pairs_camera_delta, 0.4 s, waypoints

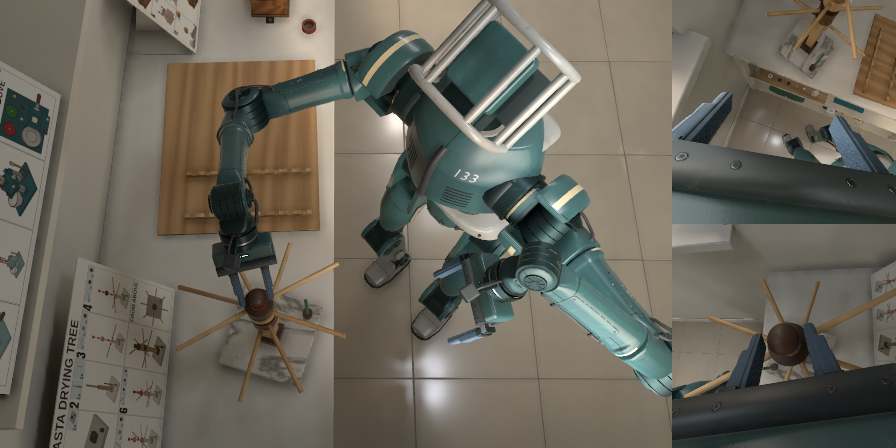R -154 137 1268, 16 85 50, -97 22 -8, 44. L 199 144 1166, -53 38 76, -15 -92 36, 110. Base. Camera 1614, 1 -35 -94

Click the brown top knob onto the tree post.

R: position x=-9 y=-52 z=-29 rotation rx=+0.0 ry=+0.1 rz=+0.0 | base forward=+0 left=+0 turn_left=+0.0
